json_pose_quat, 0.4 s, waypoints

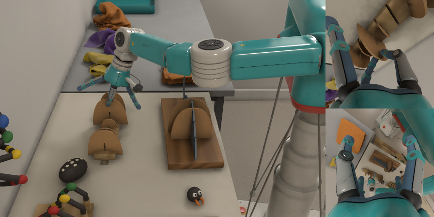R 248 -80 440, 0 0 -100, 0 100 0, 126, tips 0 -73 123, 72 0 123, 0 72 123, -72 0 123. L 663 186 95, 34 7 -94, -20 98 0, 10, tips 0 11 123, 94 0 111, 0 -12 124, -96 0 109. Camera 333 1101 682, 15 -83 -54, -98 -18 1
{"right": {"position": [0.248, -0.080, 0.440], "rotation": [0.001, 0.000, -1.000, 0.000], "gripper": 0.126, "thumb": [0.000, -0.073, 0.123], "index": [0.072, 0.000, 0.123], "middle": [0.000, 0.072, 0.123], "ring": [-0.072, 0.000, 0.123]}, "left": {"position": [0.663, 0.186, 0.095], "rotation": [0.175, -0.098, 0.980, 0.018], "gripper": 0.010, "thumb": [0.000, 0.011, 0.123], "index": [0.094, 0.000, 0.111], "middle": [0.000, -0.012, 0.124], "ring": [-0.096, 0.000, 0.109]}}

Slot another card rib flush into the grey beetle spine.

{"left": {"position": [0.662, 0.186, 0.099], "gripper": 0.000, "thumb": [0.000, 0.004, 0.123], "index": [0.096, 0.000, 0.108], "middle": [0.000, -0.003, 0.123], "ring": [-0.096, 0.000, 0.108]}}
